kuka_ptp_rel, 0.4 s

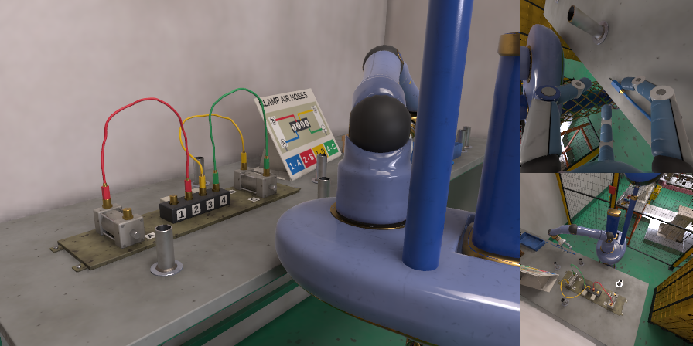R joints 71 68 -30 61 35 109 2, 161 -415 82, 19 75 -64, -15 -62 -77, 51, tips 0 -34 147, 29 17 147, -29 17 147. Torso joints 590. Base. Camera -154 749 428, 51 -81 -29, -85 -53 -1

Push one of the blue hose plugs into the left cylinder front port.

PTP_REL {A1 -0.38, A2 1.75, A3 -0.95, A4 0.44, A5 1.24, A6 -1.46, A7 -1.29}
GRIP(51.5)
